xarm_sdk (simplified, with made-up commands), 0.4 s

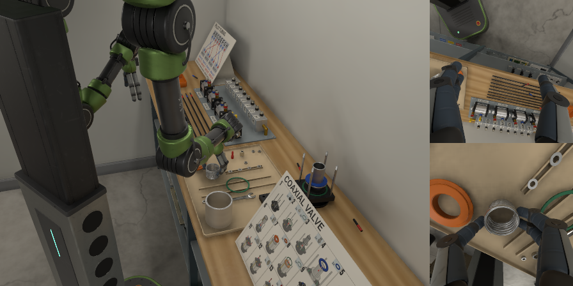R 446 -79 898, 0 0 -100, 15 -99 0, 51, tips 0 -34 145, 12 34 146, -12 33 147. L 414 321 1137, 0 0 -100, 42 91 0, 126, tips 0 75 145, 12 -74 147, -12 -74 147. Base. Camera -461 -785 1780, 66 51 -55, 61 -79 1
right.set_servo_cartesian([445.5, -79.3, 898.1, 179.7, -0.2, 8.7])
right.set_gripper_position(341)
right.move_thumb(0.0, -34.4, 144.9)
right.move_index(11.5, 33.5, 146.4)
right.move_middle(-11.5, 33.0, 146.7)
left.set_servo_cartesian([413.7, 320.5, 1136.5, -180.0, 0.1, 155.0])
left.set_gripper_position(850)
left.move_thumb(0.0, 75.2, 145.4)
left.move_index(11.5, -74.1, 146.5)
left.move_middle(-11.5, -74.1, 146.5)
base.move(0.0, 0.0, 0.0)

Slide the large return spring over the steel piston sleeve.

right.set_servo_cartesian([442.2, -89.7, 948.5, 179.7, -0.1, 7.7])
right.set_gripper_position(240)
right.move_thumb(0.0, -17.4, 140.9)
right.move_index(11.5, 19.5, 143.4)
right.move_middle(-11.5, 19.0, 143.6)
left.set_servo_cartesian([413.6, 320.5, 1136.6, -180.0, 0.1, 155.0])
